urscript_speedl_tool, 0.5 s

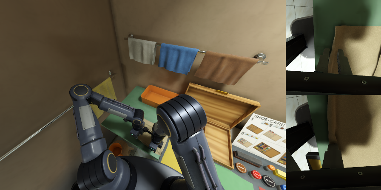R 72 722 199, -9 99 -14, 49 17 85, 0. L -40 696 276, -5 99 -9, 50 11 86, 16. Base. Head 15 45. Camera 736, 0 71 71, 100 0 0

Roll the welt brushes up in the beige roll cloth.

speedl(in_tool([0.000, -0.016, 0.003, 0.00, 0.00, 0.00]), a=5) # right
rq_move(248) # right
speedl(in_tool([0.025, -0.006, -0.020, -0.06, 0.01, 0.00]), a=5) # left
rq_move(217) # left
set_base([0.000, 0.000, 0.000])
set_head([0.00, 0.00])
